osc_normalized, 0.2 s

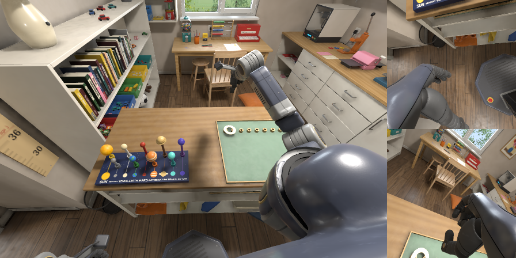R 585 -485 331, 17 -6 -98, 80 -58 17, 14, tips 17 26 107, 17 68 108, 6 43 74, -10 40 66, -21 39 59. L 187 213 136, -52 -9 -85, -84 -14 53, 96, tips 15 12 123, 21 -106 124, 4 -106 125, -13 -107 122, -28 -104 102. Base. Head -26 48. Camera 103 -37 728, 60 -30 -74, -45 -90 0

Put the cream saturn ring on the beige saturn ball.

[-0.115, 0.053, -0.138, 0.028, 0.093, -0.015, 0.71, 0.000, 0.000, 0.000, 0.000, 0.000, 0.000, 0.000, 0.000, 0.000, 0.000, 0.000, 0.000, 0.000, 0.000, 0.000, 0.000, 0.000, 0.000, 0.000, 0.000, 0.000, -1.00, 0.000, 0.000, 0.000, 0.000, 0.000, 0.000, 0.000, 0.000, 0.000, 0.000, 0.000, 0.000, 0.000, 0.000, 0.000, 0.000, 0.000, 0.000, 0.000, 0.000]
